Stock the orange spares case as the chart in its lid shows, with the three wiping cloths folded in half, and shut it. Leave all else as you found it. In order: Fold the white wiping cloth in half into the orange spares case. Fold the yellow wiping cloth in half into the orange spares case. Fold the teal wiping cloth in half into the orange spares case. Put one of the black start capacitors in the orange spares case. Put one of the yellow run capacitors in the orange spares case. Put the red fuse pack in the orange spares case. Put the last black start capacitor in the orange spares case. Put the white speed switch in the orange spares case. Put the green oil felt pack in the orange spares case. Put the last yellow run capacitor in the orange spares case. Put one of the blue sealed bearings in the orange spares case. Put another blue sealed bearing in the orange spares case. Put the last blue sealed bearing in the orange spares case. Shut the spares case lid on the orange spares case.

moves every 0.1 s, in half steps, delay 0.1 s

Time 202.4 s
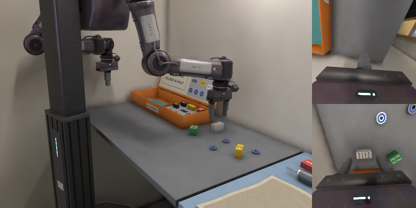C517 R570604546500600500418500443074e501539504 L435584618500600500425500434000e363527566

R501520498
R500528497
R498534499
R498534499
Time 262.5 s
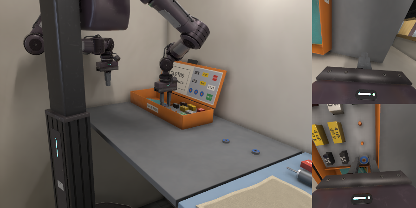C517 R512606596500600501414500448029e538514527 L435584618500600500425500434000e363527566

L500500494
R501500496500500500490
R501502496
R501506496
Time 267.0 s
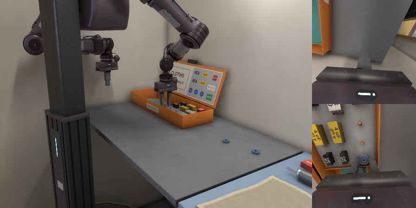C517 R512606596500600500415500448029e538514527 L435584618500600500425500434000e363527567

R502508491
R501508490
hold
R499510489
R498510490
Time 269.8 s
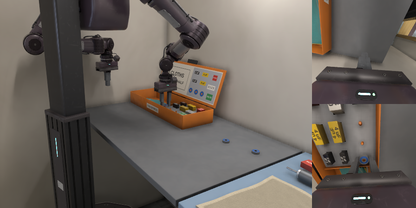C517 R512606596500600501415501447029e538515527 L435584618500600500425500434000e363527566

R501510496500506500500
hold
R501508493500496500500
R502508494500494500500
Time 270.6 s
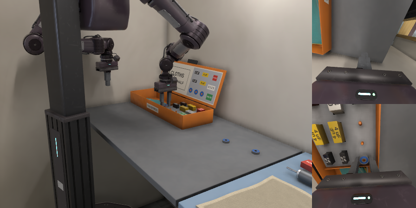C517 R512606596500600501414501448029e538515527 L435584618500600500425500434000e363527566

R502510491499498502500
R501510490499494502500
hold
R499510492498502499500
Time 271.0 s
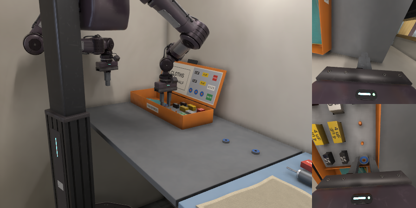C517 R512606596500600501415500447029e538515527 L435584618500600500425500434000e363527566

R499510492498506499500
hold
R498508493499500502500
R500510494499494502500
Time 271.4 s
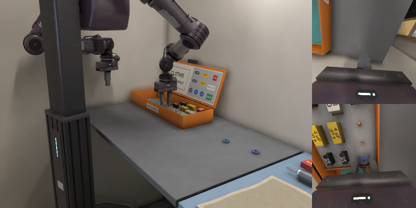C517 R512606596500600501414501449029e538515527 L435584618500600500425500434000e363527566

hold
R500510494498500499500
R502508494498504499500
R502508494500506500500
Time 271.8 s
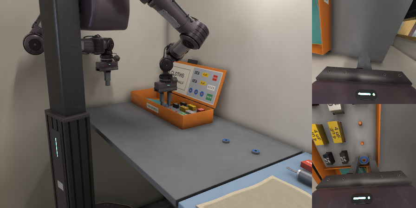C517 R512606596500600500415500448029e538515527 L435584618500600500425500434000e363527566

R502510494500502500500
R504508493500496500500
R505508491498494499500
hold
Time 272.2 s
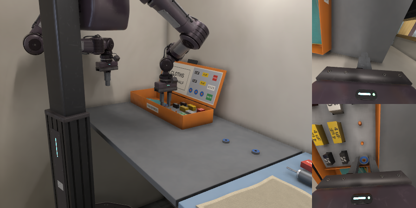C517 R512606596499600501415500448029e538515527 L435584618500600500425500434000e363527566

R504510490498504499500
R505510488500508500500
R503510487500504500500
R502510489498496499500
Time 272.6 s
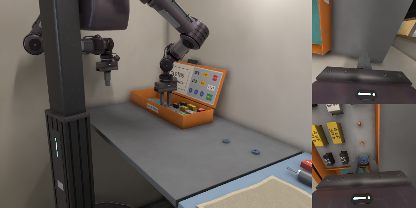C517 R512606596499600501414500450029e538515526 L435584618500600500425500434000e363527567

R501510487497492497500
hold
R499510486497502500500
R498510487497506500500
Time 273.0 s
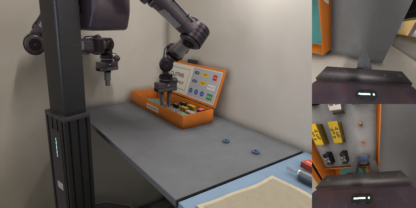C517 R513606596500600501415501447029e538515526 L435584618500600500425500434000e363527567

R496510489
R495510488497498500500
R495512490497494500500
hold
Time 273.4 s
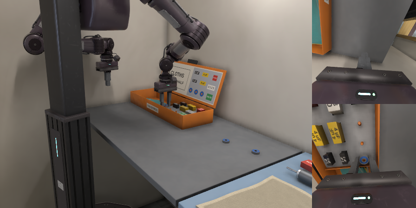C517 R512606596500600501414501449029e538515526 L435584618500600500425500434000e363527566

R495510493499500502500
R495510493499504502500
R495510493499506502500
R495510496499500502500
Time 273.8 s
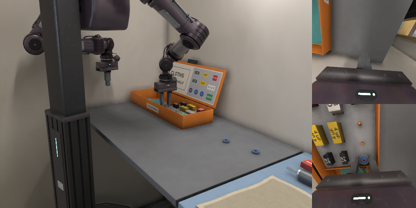C517 R512606596501600501414501449029e538515527 L435584618500600500425500434000e363527566

R497510497499494502500
R500510497500494500500
R500508497500498500500
R501508498500504500500
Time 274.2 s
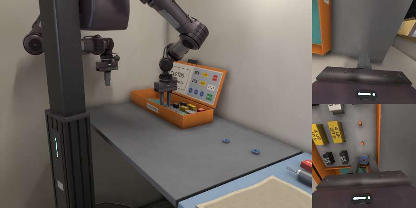C517 R512606596500600500415501447029e537515527 L435584618500600500425500434000e363527566

R503508497500506500500
hold
R505508497500496500500
R504508495500494500500
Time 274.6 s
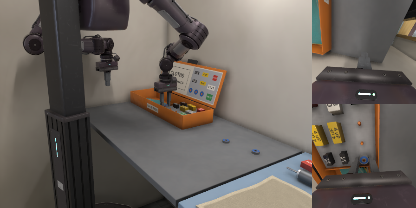C517 R512606596500600500414500449029e537515527 L435584618500600500425500434000e363527566

R505508494
R505508494501504498500
R504508493501506498500
hold
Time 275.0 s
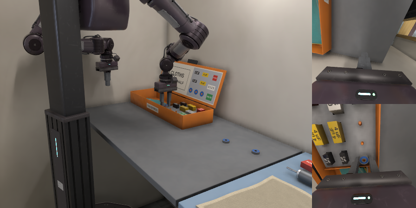C517 R512606596500600500414500448029e538515527 L435584618500600500425500434000e363527567

R504508493498498499500
R504508493498494499500
R504510493
R504510493500502500500
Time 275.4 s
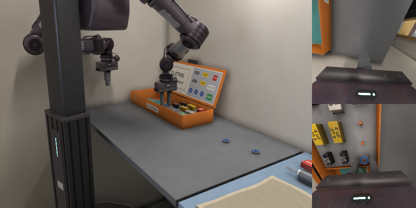C517 R513606596500600501415500447029e538515527 L435584618500600500425500434000e363527567

R502510491500506500500
R502510491498506499500
R504508493498500499500
R504510493498494499500
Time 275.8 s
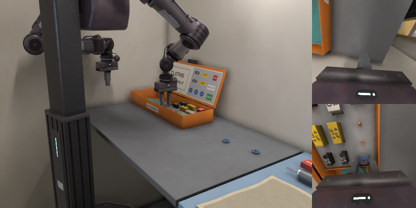C517 R512606596500600501414500449029e538515526 L435584618500600500425500434000e363527567

R502510491
R502510491498500499500
R504510493498506499500
hold
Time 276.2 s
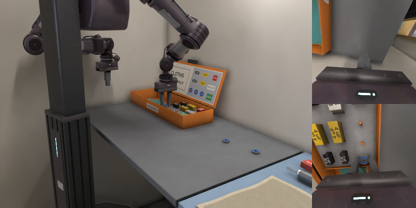C517 R513606596500600501414500449029e538515527 L435584618500600500425500434000e363527566

R502510491
R502508491500496500500
R504510490500494500500
R502510491498498499500
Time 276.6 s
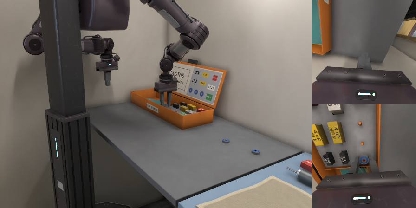C517 R513606596500600501415500447029e538515526 L435584618500600500425500434000e363527566

R502510491498504499500
R502510489498506499500
hold
R501510490497498500500
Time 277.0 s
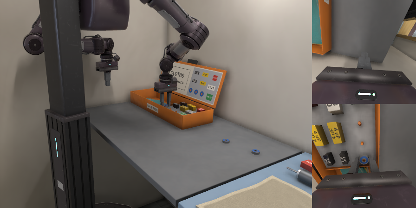C517 R513606596500600501414501449029e538515526 L435584618500600500425500434000e363527566

R499510489497494500500
hold
R498510490498502499500
R499510492497506500500
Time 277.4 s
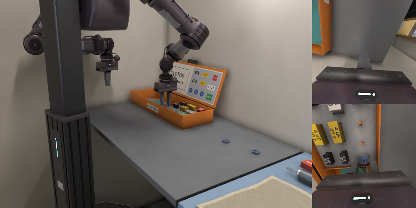C517 R513606596500600501415501448029e538515526 L435584618500600500425500434000e363527566

hold
R497510492500498500500
R498510493500494500500
R500510494499494502500
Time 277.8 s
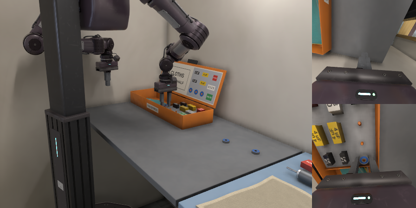C517 R513606596500600501414501449029e538515526 L435584618500600500425500434000e363527566

R501510493497500500500
R501510493498506499500
hold
R502508491500500500500
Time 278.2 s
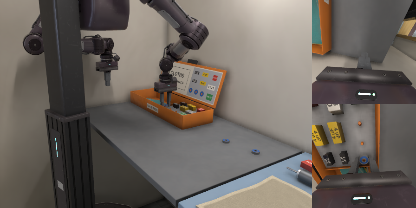C517 R513606596500600500414501449029e537515527 L435584618500600500425500434000e363527566

R502508491500496500500
R502510491500494500500
R502510489497498500500
R501510487497504500500
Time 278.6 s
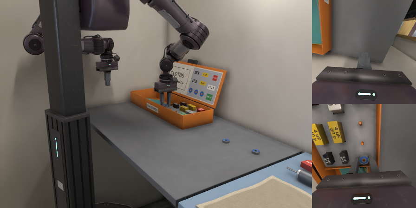C517 R513606596500600501415500447029e538515526 L435584618500600500425500434000e363527566

R499510489498506499500
hold
R498510487497496500500
R496510489497492500500
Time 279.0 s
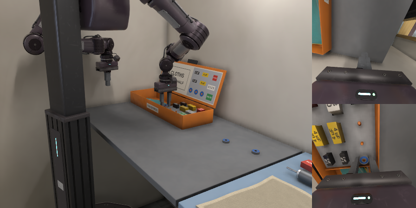C517 R513606596500600501414501449029e538515526 L435584618500600500425500434000e363527566

R496510489497496500500
R495510490499504502500
R495510490499508502500
hold
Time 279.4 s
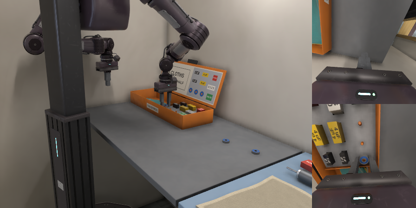C517 R512606596500600501414501449029e538515526 L435584618500600500425500434000e363527566

R495510490
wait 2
R495512490499496502500
R495518490
R495522490
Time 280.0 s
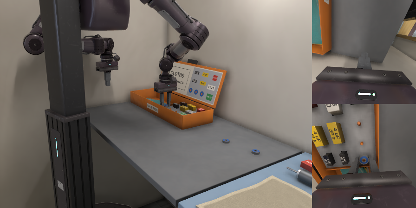C517 R512606596501600501414501449029e537515526 L435584618500600500425500434000e363527566

hold
R495522490
R495522490
R495522490
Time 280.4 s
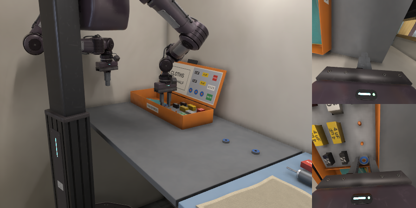C517 R512607596501600501414501449029e537515526 L435584618500600500425500434000e363527566

hold
R495520490
R495522490
hold
